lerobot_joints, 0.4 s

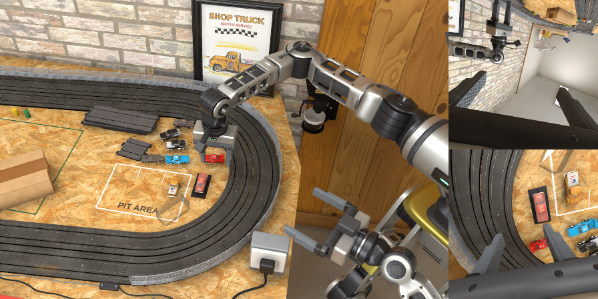R joints 105 84 -105 92 -89 90 -37, 388 -496 117, 0 0 -100, 70 -71 0, 61. L joints 57 21 -67 121 -154 29 -142, 383 -153 273, 33 -94 0, 94 33 0, 110. Torso joints 371. Camera 832 222 1083, -37 -56 -74, -83 55 0
{"right_j1.pos": 104.9, "right_j2.pos": 84.0, "right_j3.pos": -104.7, "right_j4.pos": 92.2, "right_j5.pos": -88.6, "right_j6.pos": 90.0, "right_j7.pos": -36.5, "right_grip.pos": 55, "left_j1.pos": 57.3, "left_j2.pos": 21.0, "left_j3.pos": -67.3, "left_j4.pos": 121.3, "left_j5.pos": -154.3, "left_j6.pos": 29.3, "left_j7.pos": -142.3, "left_grip.pos": 100, "t1.pos": 370.7}

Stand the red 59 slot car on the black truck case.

{"done": true}
